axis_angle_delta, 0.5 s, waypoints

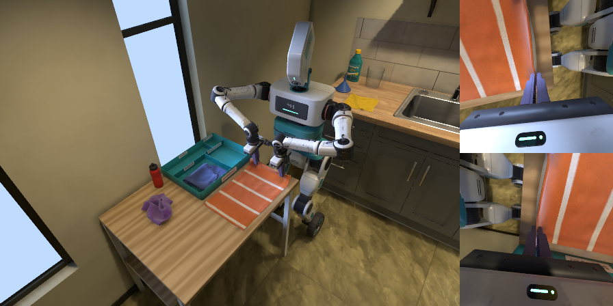R 340 -92 55, -17 0 -99, 99 -1 -17, 4. L 341 85 54, -17 0 -99, -99 0 17, 4. Base. Camera 1356 675 1132, -56 -55 -62, -65 75 -7

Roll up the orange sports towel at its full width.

right position: 4.8 0.0 1.3; rotation: -0.01 1.00 0.02 13.9; gripper: 0.0
left position: 4.9 -0.1 1.3; rotation: 0.00 1.00 -0.01 13.8; gripper: 0.0
base: 0.0 0.0 0.0
